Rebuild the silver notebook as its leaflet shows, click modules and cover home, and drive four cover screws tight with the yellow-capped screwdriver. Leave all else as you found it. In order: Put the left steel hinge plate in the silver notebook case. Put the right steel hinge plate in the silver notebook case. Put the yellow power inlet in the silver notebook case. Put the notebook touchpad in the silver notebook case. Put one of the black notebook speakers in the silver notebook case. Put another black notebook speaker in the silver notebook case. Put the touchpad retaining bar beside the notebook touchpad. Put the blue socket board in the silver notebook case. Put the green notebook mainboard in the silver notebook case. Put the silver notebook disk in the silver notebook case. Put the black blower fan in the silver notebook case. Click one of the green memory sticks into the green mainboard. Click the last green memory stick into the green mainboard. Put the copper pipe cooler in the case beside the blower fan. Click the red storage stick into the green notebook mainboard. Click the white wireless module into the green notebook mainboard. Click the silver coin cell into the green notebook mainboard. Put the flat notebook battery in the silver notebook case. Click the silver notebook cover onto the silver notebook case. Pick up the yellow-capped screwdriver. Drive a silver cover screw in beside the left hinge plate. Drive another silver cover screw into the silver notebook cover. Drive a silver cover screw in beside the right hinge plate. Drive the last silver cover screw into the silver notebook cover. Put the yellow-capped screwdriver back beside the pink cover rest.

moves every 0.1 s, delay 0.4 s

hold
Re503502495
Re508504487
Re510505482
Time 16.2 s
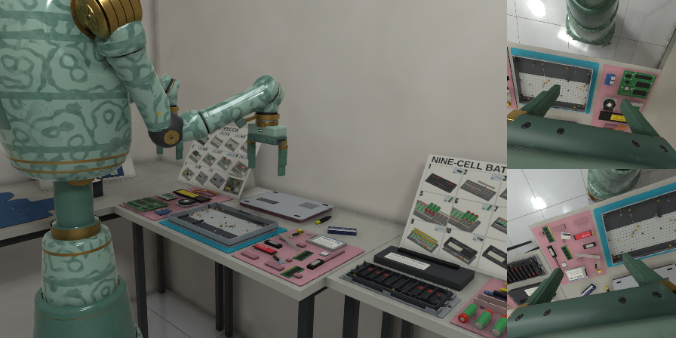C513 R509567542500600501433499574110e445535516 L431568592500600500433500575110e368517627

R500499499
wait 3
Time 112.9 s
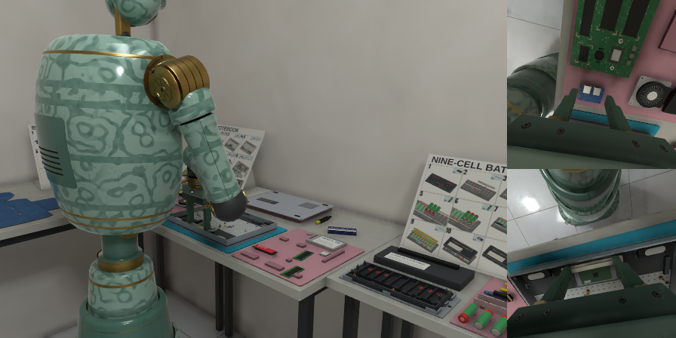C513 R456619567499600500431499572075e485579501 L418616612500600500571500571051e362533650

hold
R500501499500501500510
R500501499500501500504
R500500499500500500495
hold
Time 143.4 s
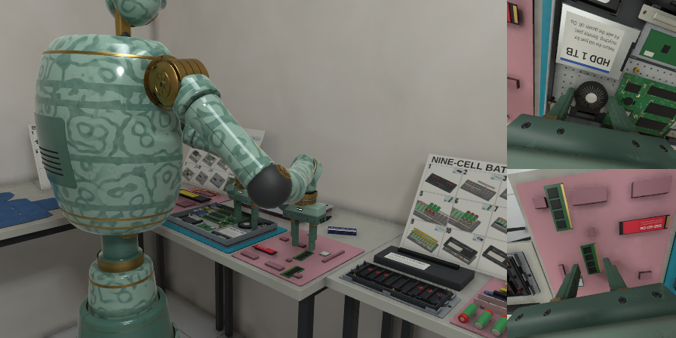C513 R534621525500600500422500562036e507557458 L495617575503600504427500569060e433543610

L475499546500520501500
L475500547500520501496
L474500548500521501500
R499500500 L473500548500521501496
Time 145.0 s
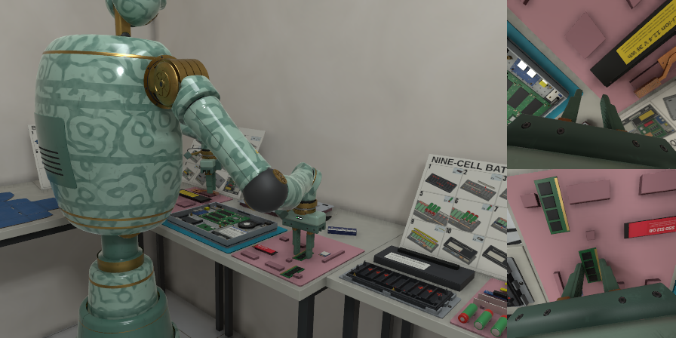C513 R534624525500600500421500562029e506558459 L458612646502600500526499596030e386534649

L476500542501520501500
L481502535501518501500
L488507522501511500500
L493512511
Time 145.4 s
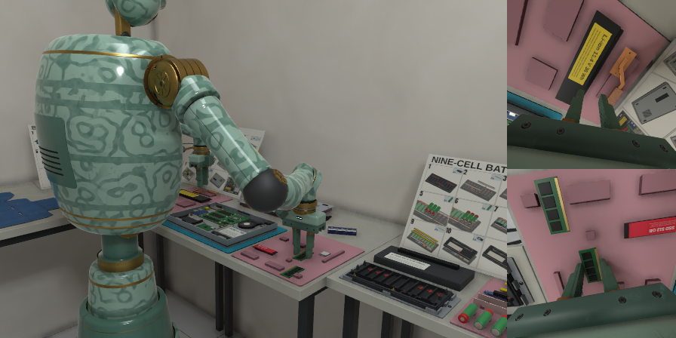C513 R534624525500600500421500562029e506558459 L447612666501600500554500584024e379533650

L497509504
hold
L501500500500500500500
hold
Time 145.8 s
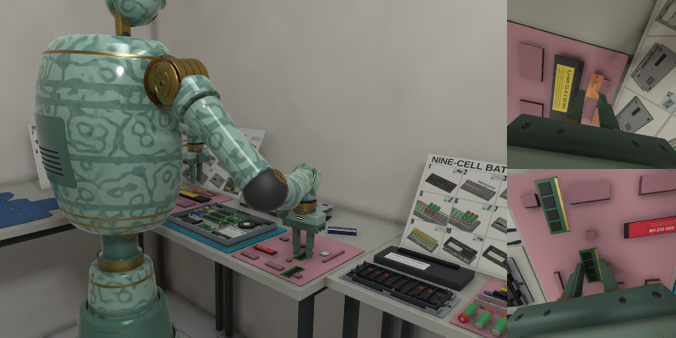C513 R534624525500600500421500562029e506558459 L440615679500600500570500571024e378534650

hold
R500489500
R499478501500499500500
R495473508500496500500
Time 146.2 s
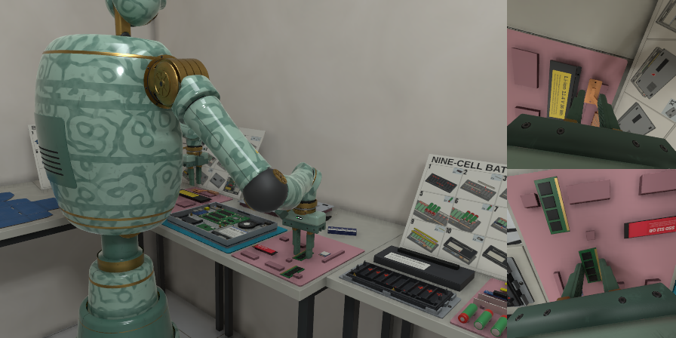C513 R534624525500600500421500562029e506558459 L440616680500600500570500571024e379535650

R488477516500492500500
R479486528499486500500e504509521
R471495538499481501500e500518531
R467499544500478501500e498520538
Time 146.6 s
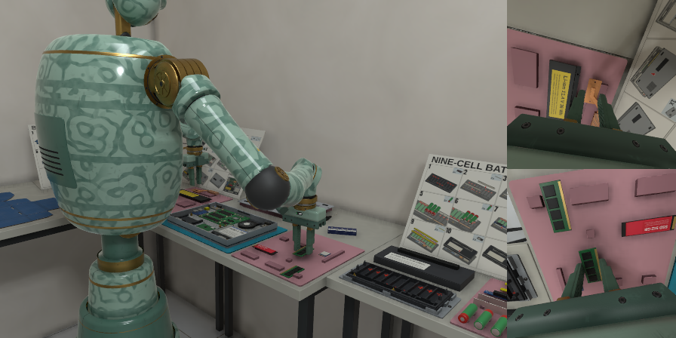C513 R533617526500600501420500560029e509555458 L440616680500600500570500571024e379535650

R466499546500476501500e497519541
R466500546500476500500e495517543
R466500546501477500500e493515544
R465500546501477500500e491513545
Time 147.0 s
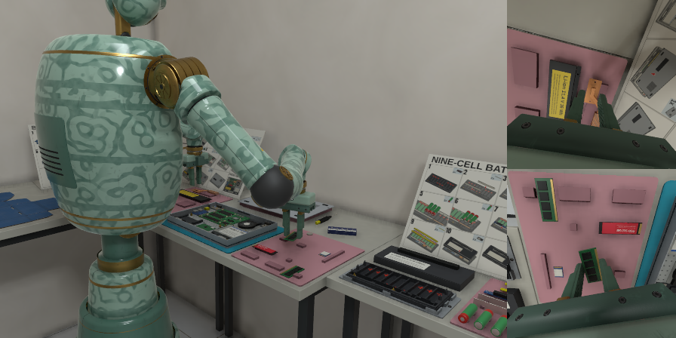C513 R523613541500600500407500538029e509560470 L440616680500600500570500571024e379535650

R465499545500477500500e490510546
R466499545500477500500e488507547
R467499545500477501500e486505547
R466500545501477501500
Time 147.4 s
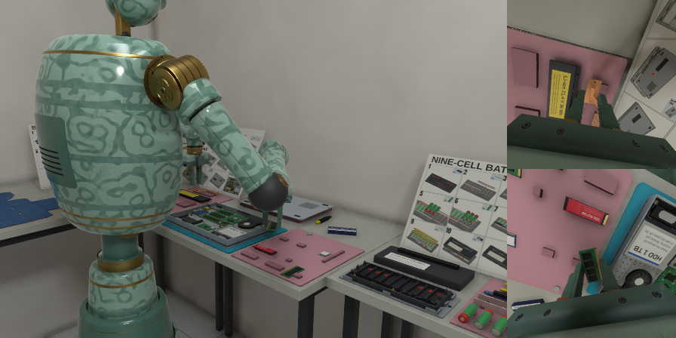C513 R508613561500600500400500504029e507567489 L440616680500600500570500571024e379535650

R466500545501477500500
R466499545501477500500
R466499545501477500500
R468499542501478500500
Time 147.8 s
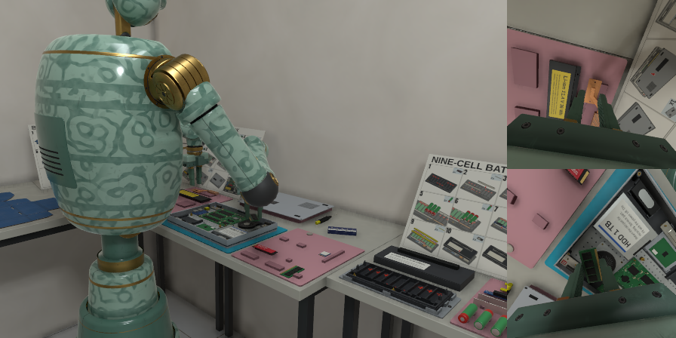C513 R494613580499600499405499470029e501569509 L440616680500600500570500571024e379535650

R472500536501480500500
R482506524501487500500
R491511513501494501500
R497508505
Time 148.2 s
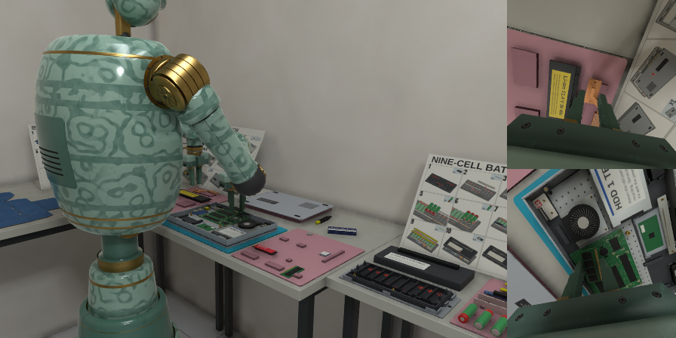C513 R482613597499600499418499443029e493566528 L440616680500600500570500571024e379535650

R499503500
R500501499500500500500
hold
hold
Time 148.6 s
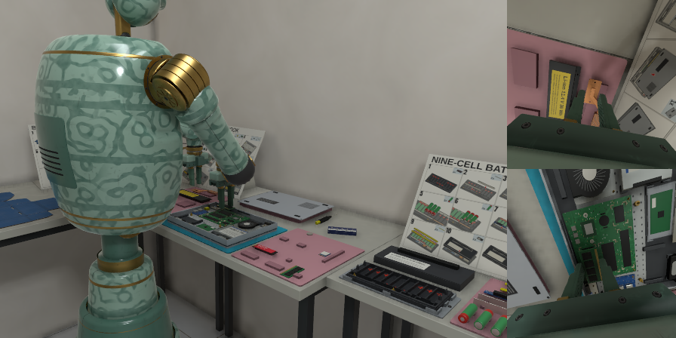C513 R475616606499600499429499430029e489564535 L440616680500600500570500571024e379535650

hold
hold
hold
hold
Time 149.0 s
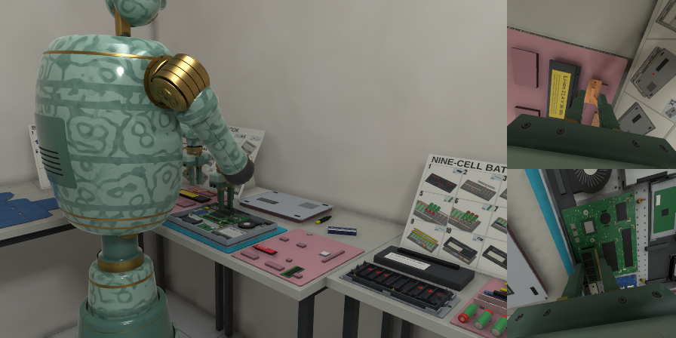C513 R475616606499600500429499430029e489564535 L440616680500600500570500571024e379535650

hold
R500503499
R500506498501500500500
R500507499
R500506499
R500504500
R500503500
hold
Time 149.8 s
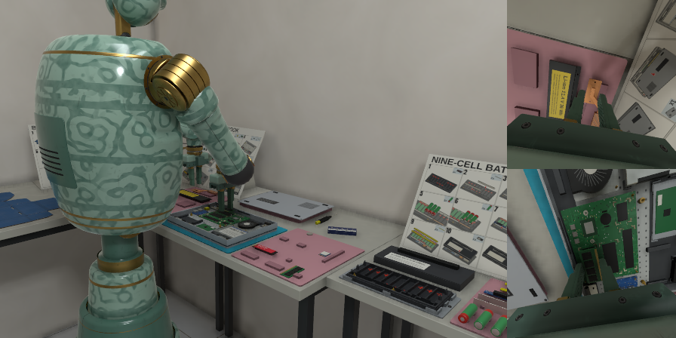C513 R475618606499600500429500430029e489565534 L440616680500600500570500571024e379535650

hold
R500500499
hold
hold
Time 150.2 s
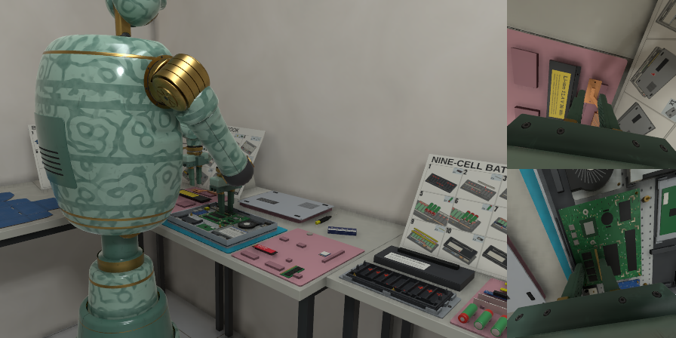C513 R476620606499600500429500430029e489565534 L440616680500600500570500571024e379535650

R500500500500500500510
R500500500500500500504
hold
R499497499
R499494499500500499500
R500493499
